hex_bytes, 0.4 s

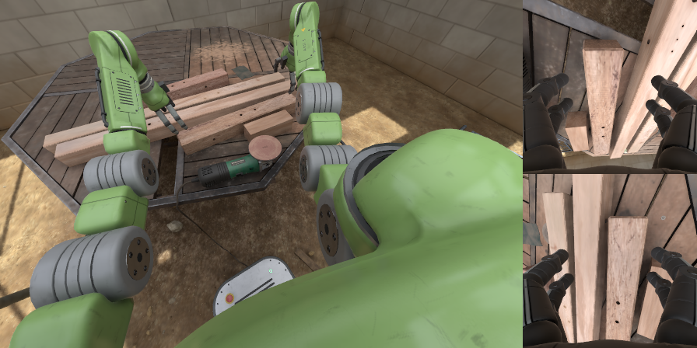R 110 435 782, -8 92 38, 51 36 -78, 104, tips 18 -60 147, 18 60 147, -18 60 147, -18 -60 147. L -324 442 535, 9 96 25, -52 -17 83, 104, tips 18 60 147, 18 -60 147, -18 -60 147, -18 60 147. Camera 617, 0 84 54, 100 0 0

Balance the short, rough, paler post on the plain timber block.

7D086D9348008008002CB80080080080080080080080080080080080084A7D39528008008002CE800800800800800800800800800800800800
